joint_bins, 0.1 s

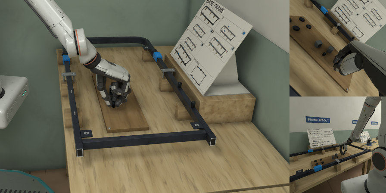R joints 11 5 132 61 30 -108, 547 18 57, 4 2 -100, 87 50 4, 4, tips 22 54 176, 34 77 178, 9 81 178, -14 58 82, -30 59 74. Torso joints 430. Base. Camera 671 -1317 764, 0 89 -45, 100 3 6

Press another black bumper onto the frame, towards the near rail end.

133 121 127 112 136 137 0 128 128 128 128 128 128 128 128 128 129 128 127 128 128 127 128 128 128 128
